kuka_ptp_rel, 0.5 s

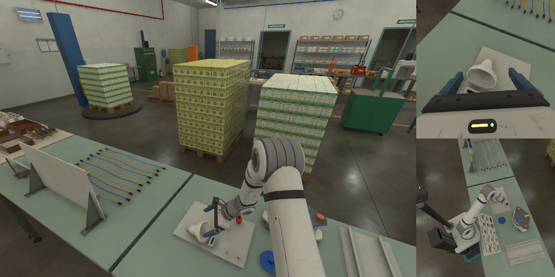R joints -12 45 114 83 44 15, 533 255 115, 3 71 -70, 98 13 17, 106. Torso joints 599. Base. Camera 14 164 838, 87 14 -48, 15 -99 0

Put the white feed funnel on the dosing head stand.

PTP_REL {A1 1.15, A2 3.18, A3 5.36, A4 20.81, A5 7.90, A6 -5.44}
